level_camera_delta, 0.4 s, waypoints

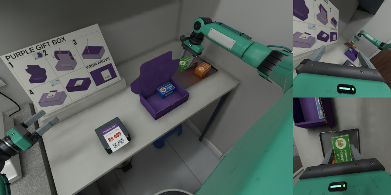R 198 601 720, -27 96 -10, -58 -8 81, 54. L -387 492 304, 54 7 84, 79 -38 -48, 110. Base. Camera 1616, -3 79 61, 100 4 0

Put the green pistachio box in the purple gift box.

R547484411514501506492 L500500500500500500500 B500500500
